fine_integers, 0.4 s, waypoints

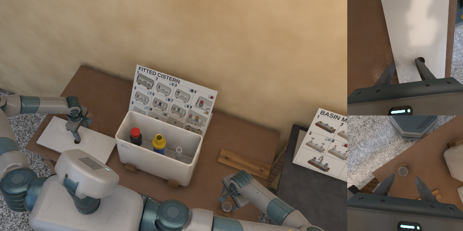R 335 -461 123, 5 1 -100, 77 64 4, 74. L 558 309 20, 0 0 -100, -99 16 0, 68. Base. Camera -211 -263 1643, 52 7 -85, 20 -98 4
33512,-46121,12305,13103,28095,458,7356,55781,30940,2047,20295,-23966,-30,6833,0,0,0

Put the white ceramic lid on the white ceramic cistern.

32927,-46501,9601,12512,28893,74,7356,55763,30957,1946,20431,-23899,4,5574,7,12,-1
